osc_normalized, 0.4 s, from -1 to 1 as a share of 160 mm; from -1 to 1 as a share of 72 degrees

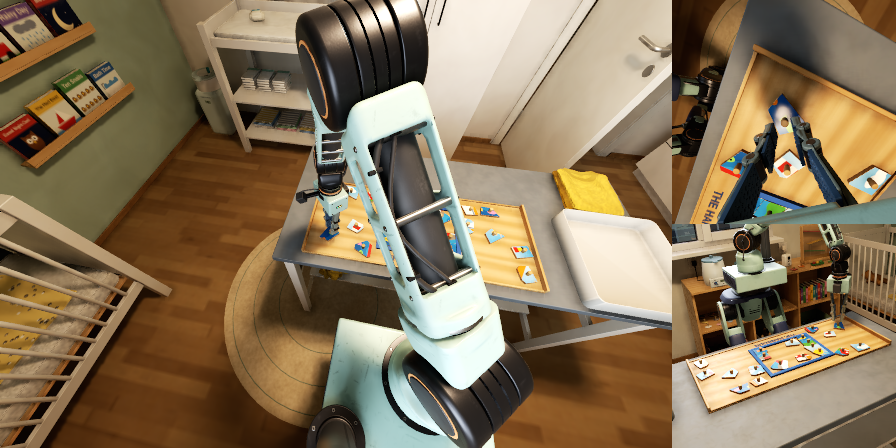R 417 250 62, 0 -1 -100, 75 66 -1, 24. Base. Camera -10 149 727, 54 11 -83, 20 -98 0

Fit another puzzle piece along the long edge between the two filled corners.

[0.000, 0.006, -0.006, -0.003, 0.003, -0.005, 0.66, 0.000, 0.000, 0.000]
